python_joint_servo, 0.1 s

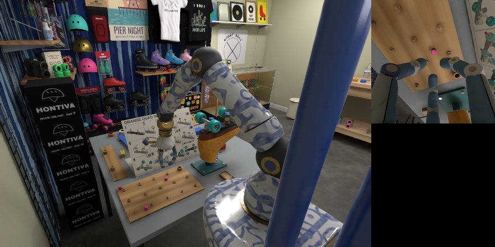R joints -14 43 -4 99 10 39 57, 534 103 871, -1 5 -100, 58 -81 -5, 27, tips 0 -22 146, 19 11 146, -19 11 147. Torso joints 570. Base. Camera -176 452 1424, 77 -50 -40, -55 -84 0
arm.servo_j([-0.241, 0.748, -0.075, 1.724, 0.167, 0.680, 1.003])
arm.gripper.move(0.027)
arm.move_thumb(0.000, -0.022, 0.146)
arm.move_index(0.019, 0.011, 0.146)
arm.move_middle(-0.019, 0.011, 0.147)
torso.move(0.570)
base.move(0.000, 0.000, 0.000)

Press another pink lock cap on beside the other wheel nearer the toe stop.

arm.servo_j([-0.292, 0.820, -0.107, 1.715, 0.144, 0.618, 1.048])
arm.move_index(0.019, 0.010, 0.146)
arm.move_middle(-0.019, 0.010, 0.147)
